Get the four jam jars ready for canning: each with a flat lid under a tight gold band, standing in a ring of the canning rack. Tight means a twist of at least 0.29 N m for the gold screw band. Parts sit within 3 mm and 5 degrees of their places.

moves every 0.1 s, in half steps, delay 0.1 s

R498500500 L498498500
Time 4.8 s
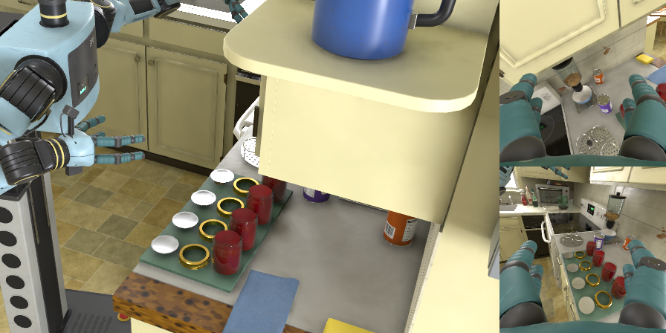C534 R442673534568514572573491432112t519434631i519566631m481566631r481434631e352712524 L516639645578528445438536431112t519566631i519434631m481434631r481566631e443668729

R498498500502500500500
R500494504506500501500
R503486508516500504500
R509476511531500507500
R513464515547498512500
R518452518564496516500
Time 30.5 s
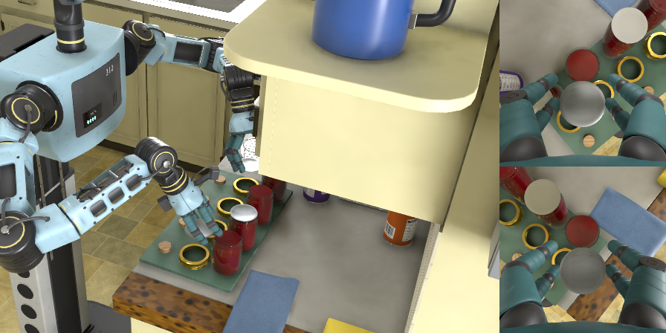C534 R490720524547587516530501405062t519461631i519539631m481539631r481461631e404696475 L516720586522588457411500454062t519539631i519461631m481460632r481539631e487691682

hold
hold
R519506508r500503500 L506506481
R538510517 L515510462
R561518524 L525516441
R571522528 L532522433m500503499r500497499
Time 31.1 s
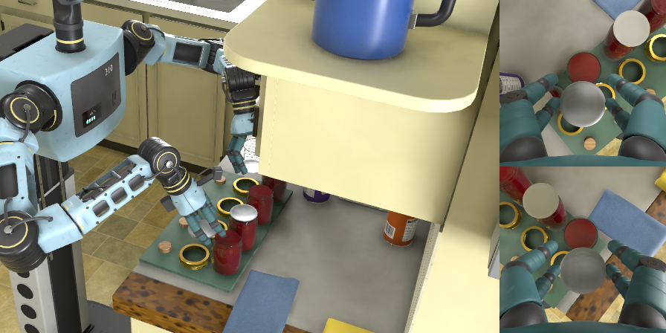C534 R493721525547587515530500405062t519461631i519539631m481539631r481461631e406697476 L517721584522588457411500454062t519539631i519461631m481461631r481539631e488692680

R569526528 L528528437
R554530523 L521530448
R532530517m500497499r500502499 L511530469
R515526509 L504524484
L499516494
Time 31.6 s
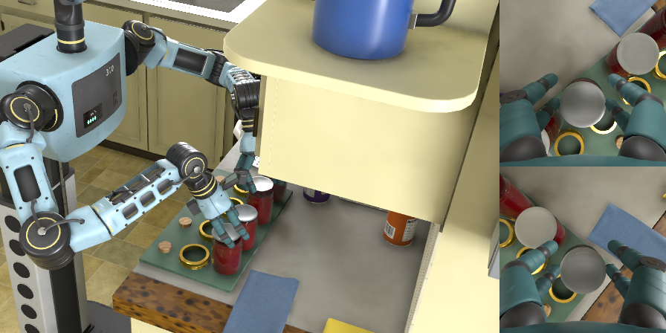C534 R505726529547587515530501405062t519461631i519539631m481539631r481461631e417701483 L523726573522588458411500454062t519539631i519461631m481461631r481539631e492696669

R500508502 Lr500497500
Rm500498500r500503500 Lm500503500
Lr500497501
hold
hold
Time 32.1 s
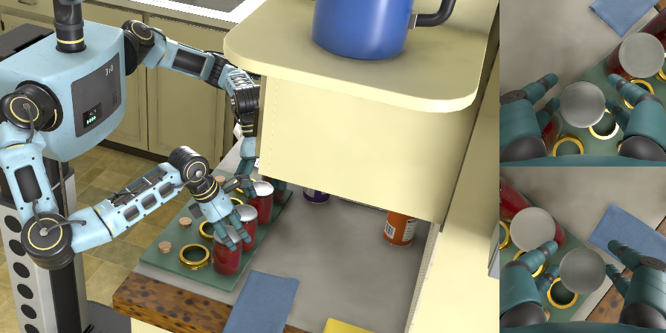C534 R506728530547587515530500405062t519461631i519539631m481539631r481461631e417702483 L523728572523588457411500454062t519539631i519461631m481461631r481539631e492696668

hold
R498500500
Rt500490500i500510500m500510501r500492501 Lt500510500i500490500m500492501r500509500
R498498500m500512501r500490501 Lm500490501r500511500
Rm500511500r500490500 Lm500490501r500511500
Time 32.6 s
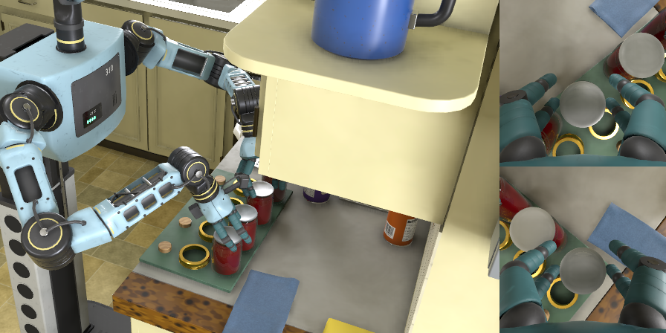C534 R506728530547587515530500405071t519456631i519543632m481543631r481458631e417702483 L523728572523588457411500454071t519544632i519457632m481458631r481542632e492696668

Rm500504500r500495500 Lm500495499r500505499
Lm500498499
hold
L498498502
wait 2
R498498502e503520516 L498498500
Re503544534
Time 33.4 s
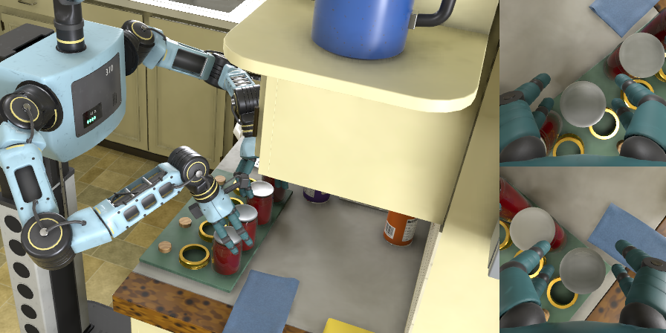C534 R506728530547587515530500405082t519451631i519549631m481549632r481451631e417702483 L523728572523588457411500454081t519548631i519451632m481451631r481550631e492696668

Re503566552
Re504574564
R494490499t500497500i500503500m500503500r500497500e503562556 L494488499498494504500t500502499i500499499m500499500
R487470493502500496500e499536532 L487470495495480511500
R466462481504500484500 L477462488490456521500t500501500i500499500
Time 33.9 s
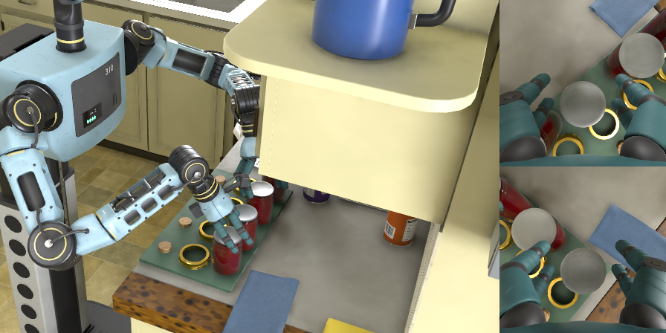C534 R506728530547587516531501405083t519451631i519550631m481550632r481450632e417713492 L523728572522588457412500453082t519549631i519451631m481451631r481550631e492696668

R434474464513498467500 L464466477483430534500
R405494449518496452500 L455478472478410544500
R384508441521494444500 L449490467475398551500
R378512441521492440500e238482494 L447498467475394551500
R381514447520490438500e246474536 L449502469475394551500
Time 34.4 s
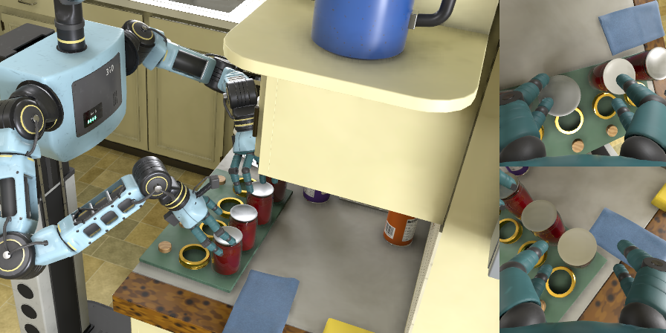C534 R494724523564573524532503405087t519448631i519552631m481552632r481448632e393717488 L517723568522588457444476421084t519550631i519450631m481450631r481550631e492698663

R385518448520492438500e272470575 L449508469473394553500
R388524442518494438500e307476608 L453510468473394553500
R396536435517500444500e356496632 L453510468471392553500m500501501
R412556440514504453500e410518637 L451504468473392553500
R434566456511504463500 L449502469473392551500
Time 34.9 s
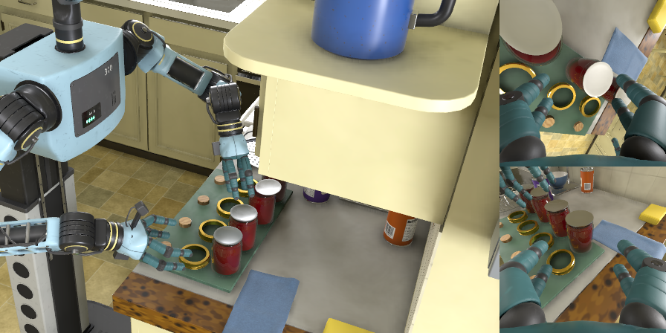C534 R472727512585537538540502408088t519448631i519552631m481552632r481448632e349714502 L507723561521588458522454414084t519550631i519450631m481450631r481550631e490707654

R460566478 L449502469475392553500e480528454
R481552492 L451502468475392553500e490512461
R494532499 L451502468475392553500e501498468
L449502469475392553500e503494470
L449502471475390553500e510486473
